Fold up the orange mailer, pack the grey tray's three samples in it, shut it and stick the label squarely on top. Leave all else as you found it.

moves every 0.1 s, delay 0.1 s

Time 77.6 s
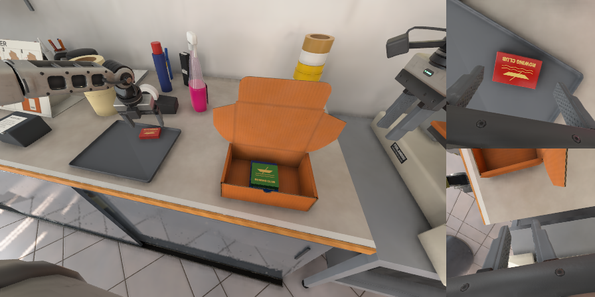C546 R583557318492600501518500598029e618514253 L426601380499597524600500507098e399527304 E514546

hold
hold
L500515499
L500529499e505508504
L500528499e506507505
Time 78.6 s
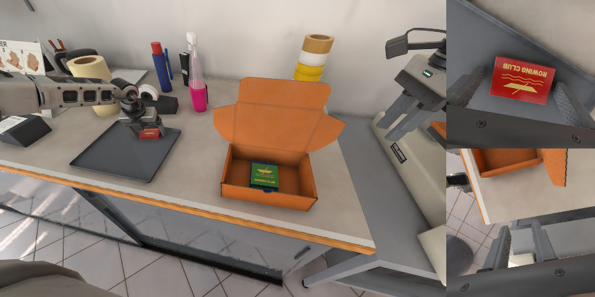C546 R583557318492600501518500598029e618514253 L426613380498597524600500507098e401531306 E514546

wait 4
L500500500500500500494
hold
hold
L500486500
L501473499
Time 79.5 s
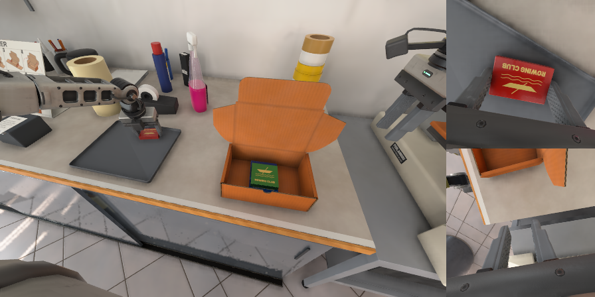C546 R583557318492600501518500598029e618514252 L426611380498597524600500507073e400530305 E514546

L506470494500501500500
L513475486
L521481477500502500500
L529486468500504500500
L534490463500504500500
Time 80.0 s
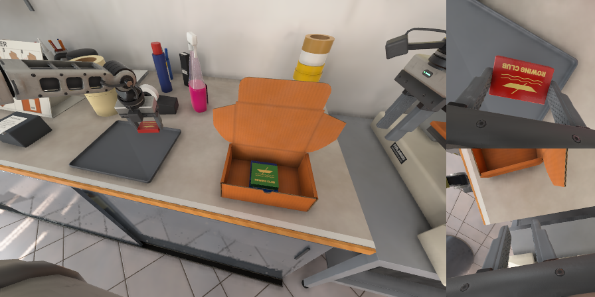C546 R583557318492600501518500598029e618514253 L435598370499597525600500503073e395525300 E514546

L535491462499504500500
L536491461499505500500e499493498
L536491461499505500500e501492500
L536492461499504500500e504493503
L536492462500504499500e508493506
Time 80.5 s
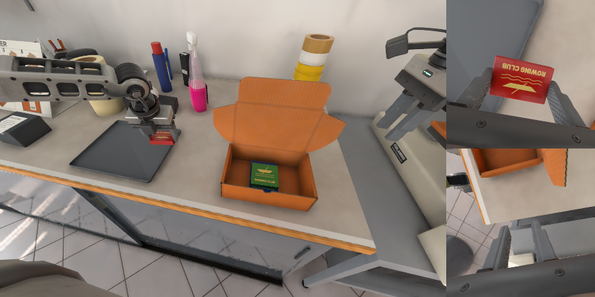C546 R583557318492600501518500598029e618514253 L455593349501597525600500495073e395521300 E514546

L537492464500504500500
L539493469499504500500
L541495474499503500500
L542497479500503500500
L544498485e537493522
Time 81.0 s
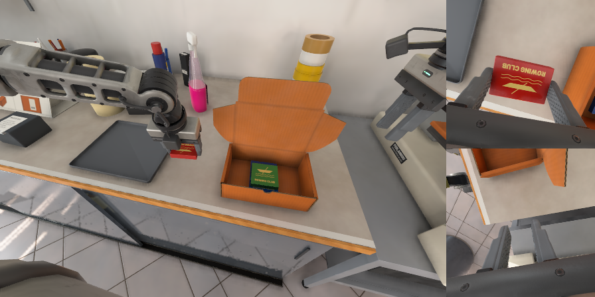C546 R583557318492600501518500598029e618514253 L477590333502597525599501489073e407518308 E514546

L546499490499502499500e543494521
L547500494500502499500e545495518
L548501495500502499500
L548501496
L548501496500502500500
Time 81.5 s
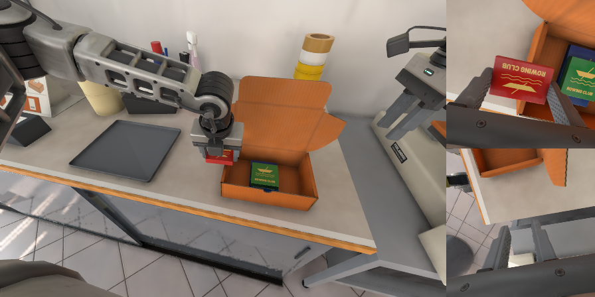C546 R583556318492600501518500598029e618513253 L503589329503597524599500486073e432515318 E514546

L548501497
L548500497
L547500496500501499500
L544501496500502499500
L527501497
